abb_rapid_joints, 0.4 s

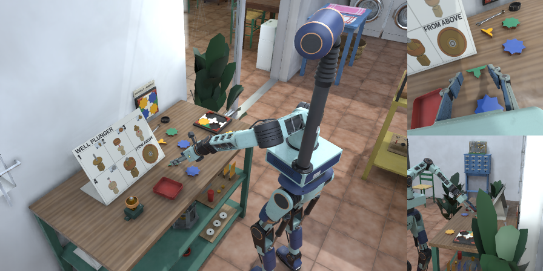R joints -106 71 -57 114 146 13 108, 437 430 65, 71 20 -68, 27 -96 0, 72. Torso joints 441. Base. Camera -627 1073 1153, 64 -48 -61, -60 -80 0
MoveAbsJ [-106.4,71.0,-56.6,114.3,145.7,13.3,108.3], vmax, fine, tool0;
g_MoveTo 72.3;
Set_torso [441.2];
Set_base [0.0,0.0,0.0];

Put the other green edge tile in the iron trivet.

MoveAbsJ [-104.1,73.1,-56.0,112.0,146.2,14.2,108.4], vmax, fine, tool0;
g_MoveTo 34.2;
